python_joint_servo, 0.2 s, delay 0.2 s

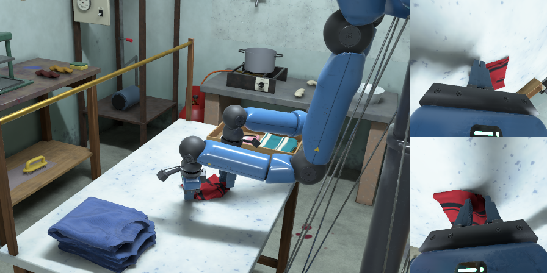R joints -45 13 90 1 -100 -9, 392 104 45, 3 4 -100, -82 58 0, 31. L joints 12 1 97 24 -91 -156, 480 206 23, 19 -37 -91, 51 -75 42, 2. Torso joints 716. Base. Camera -33 1347 759, 35 -85 -39, -92 -40 5
right.servo_j([-0.793, 0.223, 1.569, 0.009, -1.737, -0.160])
right.gripper.move(0.031)
left.servo_j([0.203, 0.019, 1.691, 0.415, -1.582, -2.731])
left.gripper.move(0.002)
torso.move(0.716)
base.move(0.000, 0.000, 0.000)

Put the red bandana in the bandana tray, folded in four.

right.servo_j([-0.794, 0.217, 1.558, 0.009, -1.722, -0.160])
right.gripper.move(0.033)
left.servo_j([0.203, 0.019, 1.691, 0.416, -1.582, -2.732])
left.gripper.move(0.000)
base.move(0.000, 0.000, 0.001)
